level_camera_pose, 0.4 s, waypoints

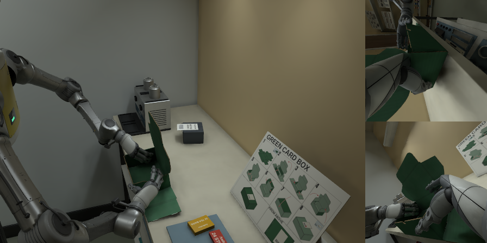R -168 744 1024, -30 8 95, 86 -41 30, 104, tips 9 -10 133, 25 111 135, 6 111 135, -12 112 131. L -173 788 1244, 75 59 30, -36 -1 93, 8, tips 17 -43 134, 24 -68 134, 7 -66 135, -12 -66 131. Base. Camera 1651, 0 43 90, 100 1 0
R458686506470508595586459530104t500500500i500500500m500500500r500500500 L457697561575559530464499593008t500500500i500500500m500500500r500500500 B500500500

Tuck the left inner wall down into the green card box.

R458686506470508595586459530103t500502501r500499501 L457696561576558529464499593000t500498499i500498500m500502500r500499500
